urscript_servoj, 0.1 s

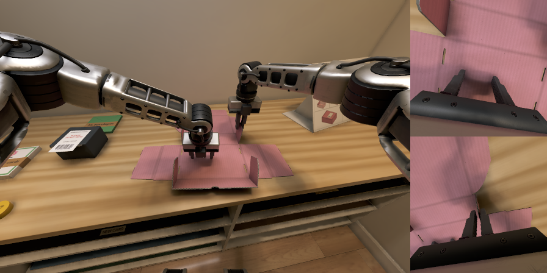R joints 99 16 -111 52 -72 81 33, 587 -143 69, 0 0 -100, 1 -100 0, 10. L joints 106 11 -119 96 -95 60 86, 470 12 17, 29 -1 -96, -2 -100 0, 60. Torso joints 319. Base. Head 0 40. Camera 124 0 402, 76 0 -64, 0 -100 0
servoj([1.7358, 0.2746, -1.9364, 0.9137, -1.2495, 1.4184, 0.5719]) # right
rq_move(232) # right
servoj([1.8418, 0.1938, -2.0822, 1.6793, -1.6543, 1.0554, 1.4975]) # left
rq_move(116) # left
set_torso([0.319])
set_base([0.000, 0.000, 0.0000])
set_head([0.0005, 0.7012])

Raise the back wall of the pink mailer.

servoj([1.7257, 0.2496, -1.9327, 0.8688, -1.2476, 1.4253, 0.5460]) # right
rq_move(255) # right
servoj([1.8233, 0.1913, -2.0912, 1.6714, -1.6580, 1.0428, 1.4926]) # left
